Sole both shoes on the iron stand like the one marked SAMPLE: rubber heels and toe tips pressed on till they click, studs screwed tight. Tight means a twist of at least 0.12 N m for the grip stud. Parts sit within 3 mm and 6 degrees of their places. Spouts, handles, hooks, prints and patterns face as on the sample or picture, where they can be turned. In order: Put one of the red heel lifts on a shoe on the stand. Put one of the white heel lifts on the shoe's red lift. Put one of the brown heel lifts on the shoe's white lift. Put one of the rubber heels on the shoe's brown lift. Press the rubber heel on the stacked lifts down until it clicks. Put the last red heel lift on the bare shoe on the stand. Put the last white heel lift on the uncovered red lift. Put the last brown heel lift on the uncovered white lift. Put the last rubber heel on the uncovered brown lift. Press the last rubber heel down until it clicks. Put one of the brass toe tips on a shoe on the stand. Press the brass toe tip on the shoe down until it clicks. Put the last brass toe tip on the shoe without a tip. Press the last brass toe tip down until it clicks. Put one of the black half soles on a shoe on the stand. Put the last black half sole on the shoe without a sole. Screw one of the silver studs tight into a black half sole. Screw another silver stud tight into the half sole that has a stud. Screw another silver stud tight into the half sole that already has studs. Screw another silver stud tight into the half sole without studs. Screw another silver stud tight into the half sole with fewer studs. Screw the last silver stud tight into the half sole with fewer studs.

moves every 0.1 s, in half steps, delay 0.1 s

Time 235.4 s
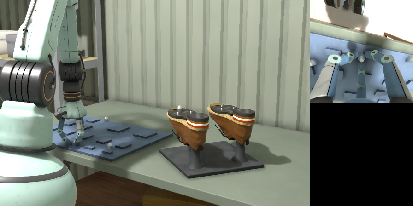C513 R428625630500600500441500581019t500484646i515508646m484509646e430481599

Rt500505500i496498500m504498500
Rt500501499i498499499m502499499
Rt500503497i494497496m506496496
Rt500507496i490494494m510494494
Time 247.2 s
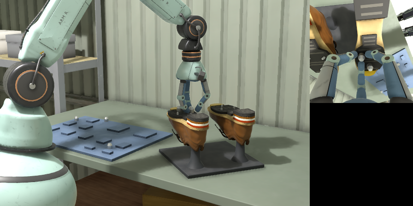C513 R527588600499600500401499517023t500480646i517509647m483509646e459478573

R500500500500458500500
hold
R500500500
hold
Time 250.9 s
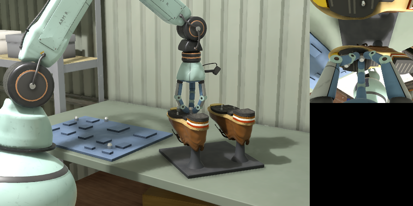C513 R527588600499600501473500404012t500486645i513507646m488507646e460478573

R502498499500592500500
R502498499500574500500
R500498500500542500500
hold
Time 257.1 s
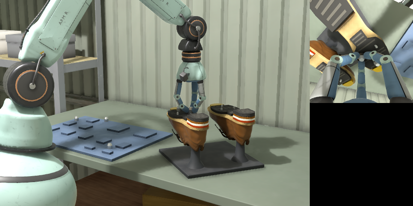C513 R527588599500600500443500582013t500486646i513508646m487507646e459478573

R500500500500608500500
R498500501500610500500
R498500501502608499500
R500500500502606499500
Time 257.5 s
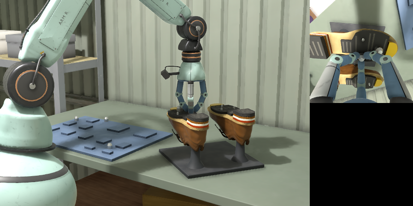C513 R527588599500600500522500598013t500486646i513507646m487507646e460478573

R500498500500608500500
R498500501500610500500
R499500503500608500500
R501500502502608499500
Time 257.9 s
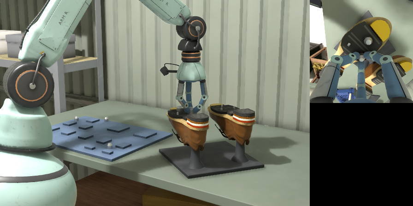C513 R527588599500600500586500550013t500486646i513508646m487507646e459478573

R501500502502608499500
R501500502500608500500m516492492
R501500502500610500500
R501500502502608499500
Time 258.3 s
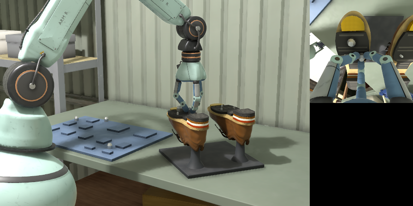C513 R527588599499600500596501471013t500486646i513507646m487507646e459478573

R501500502502610499500
R501500502500610500500
R501500502500606500500
R502500499500608500500
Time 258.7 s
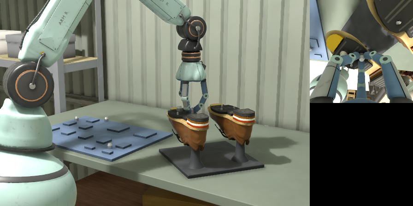C513 R527588600499600500543500410013t500486646i513508646m487507647e460478573

R502500499502608499500m516491490
R501500502500608500500
R502500499500608500500
R502500499500606500500
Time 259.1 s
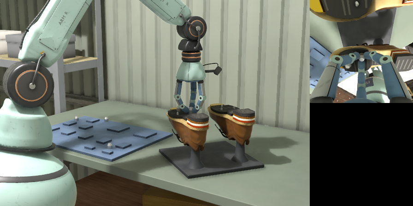C513 R527588600499600500463500407013t500487646i513508646m487507646e460478573

R502500499500592500500
R502500499500572500500
R500500500499542498500
hold
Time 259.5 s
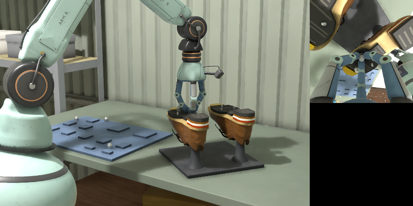C513 R527588600499600500415500447013t500487646i513508646m487507646e460479573

Rt500510495i488493493m513492492
Rt500508496i490494494m511494494
Rt500506497i493496496m508495496
R502500499500496500500t500502499i497498499m503498499
R502500499500488500500t500499500i501500500m499500500
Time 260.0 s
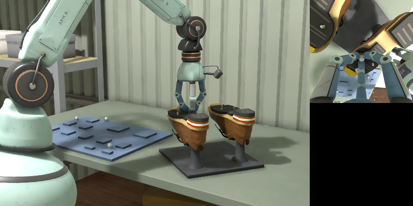C513 R527588600500600500414500448013t500486646i513508646m487507646e459478573

R500498500500472500500t500497500i503501500m498501500
R500498500500452500500t500496500i503502500m497502500
R500498500500428500500
R500498500500406500500i501500500
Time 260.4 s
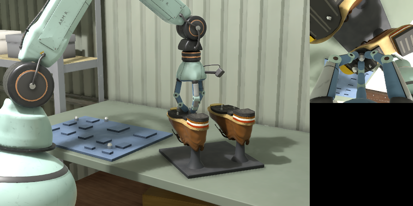C513 R527588600500600500433500426020t500483646i516509646m484509647e459478573

R500500500500400500500t500499500i501500500
R500500500500396500500t500499500
R500498500498396501500t500499500
R498498501498398501500t500499500
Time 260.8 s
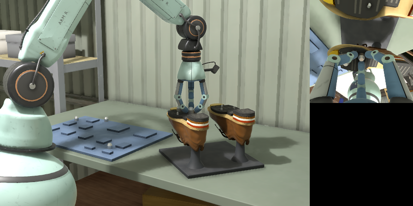C513 R527588600500600500503500400022t500481646i517510646m483510647e459478573

R498500501500396500500
R500502500500396500500
R499502498500396500500
R500502500500394500500
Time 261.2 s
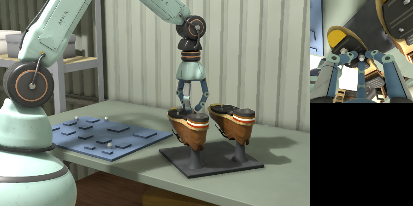C513 R527588600500600500573500432023t500480646i517510646m483510647e459478573

R500500500498396501500
R500500500498400501500
R500502500500414500500
R501502497500432500500
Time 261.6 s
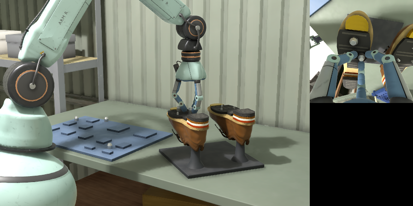C513 R527588600500600500600500502023t500480646i517510646m483510647e459478573

R499500498500460500500
R500500500
hold
hold
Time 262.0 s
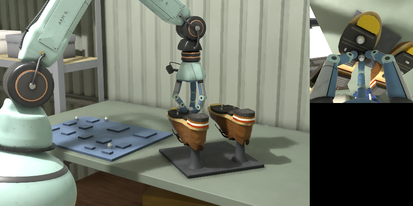C513 R527588599500600500596500527023t500480646i517510646m483510647e459478573

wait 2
R500500500500504500500t500505500i496498500m505497499
R500500500500508500500
R500500500500510500500m505497500
R500500500500514500500t500501500i496498500m502499500
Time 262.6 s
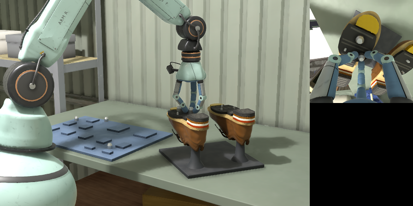C513 R527588599500600500597500524017t500484647i515508646m486508646e459478573

R500500500500528500500t500502499i497499499m503498499
R500502500500546500500t500507497i491495496m509495495
R500502500500570500500t500512494i486492491m514491491
R500502500501590502500t500509496i489494494m511493494
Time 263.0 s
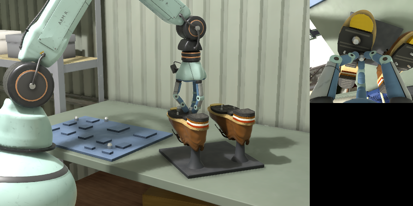C513 R527588599500600500600500502015t500484646i513508647m487508647e459478573

R501500502500600500500t500509496i489494494m511493494
R501500502500602500500t500510495i487494493m513492492
R499500503502602499500t500512494i486493492m514491491
R500500500502602499500i485493491m515490490
